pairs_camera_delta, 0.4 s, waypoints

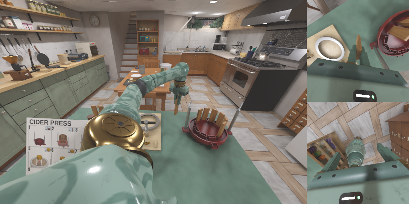R 347 444 -190, -1 85 52, -28 50 -82, 110. L 156 3 722, -1 86 51, 75 34 -56, 11. Base. Head 72 31. Camera 553, 0 -86 -51

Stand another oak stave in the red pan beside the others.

R: position x=-1 y=+0 z=+0 rotation rx=+0.1 ry=-0.2 rz=-0.2 | L: position x=+98 y=+30 z=-56 rotation rx=-0.1 ry=-13.7 rz=-8.2 grip=-11 | base forward=+0 left=+0 turn_left=+0.0
